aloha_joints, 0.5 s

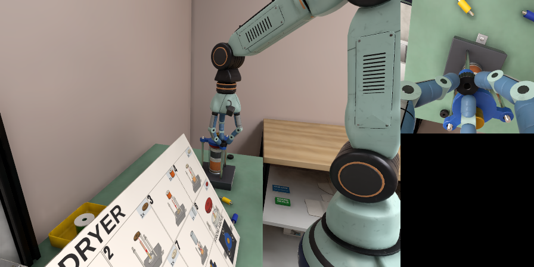R joints 25 -6 118 5 59 -16, 309 -143 178, -1 0 -100, 98 -19 -1, 22, tips 0 -18 147, 17 8 147, -16 11 148. Torso joints 223. Base. Camera 203 543 448, 24 -91 -35, -96 -27 3
[0.442, -0.097, 2.060, 0.086, 1.031, -0.286, 0.15, 0.000, -0.018, 0.147, 0.017, 0.008, 0.147, -0.016, 0.011, 0.148, 0.223, 0.000, 0.000, 0.000]

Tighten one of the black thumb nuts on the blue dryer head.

[0.443, -0.098, 2.062, 0.088, 1.029, 0.016, 0.25, 0.000, -0.025, 0.146, 0.022, 0.013, 0.147, -0.023, 0.013, 0.147, 0.223, 0.000, 0.000, 0.000]
